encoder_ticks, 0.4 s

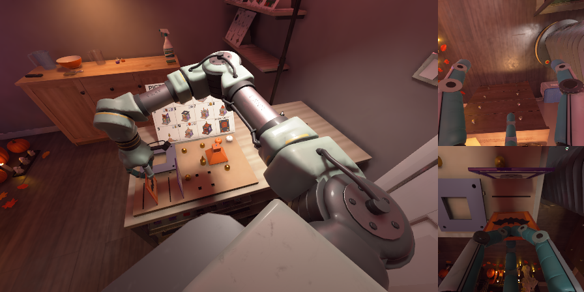R joints 99 21 -105 100 -111 92 104, 482 -64 143, 0 0 -100, -59 81 0, 1, tips 0 -7 146, 7 3 145, -10 6 147. L joints 49 96 -36 116 -124 124 -110, 309 503 236, 0 0 -100, 0 -100 0, 142, tips 0 82 147, 71 -41 147, -71 -41 147. Torso joints 368. Base. Head -40 46. Camera 87 -50 604, 53 -45 -72, -65 -76 0
3176,2293,852,3190,782,3093,3227,1,0,-7,146,7,3,145,-10,6,147,2600,3138,1639,3372,638,3456,798,142,0,82,147,71,-41,147,-71,-41,147,368,0,0,2048,1591,2569

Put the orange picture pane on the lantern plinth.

3300,2338,900,3210,857,3203,3250,0,0,4,141,-5,-3,138,5,-4,138,2600,3138,1640,3373,638,3456,799,142,0,82,147,71,-41,147,-71,-41,147,368,0,0,2048,1591,2569
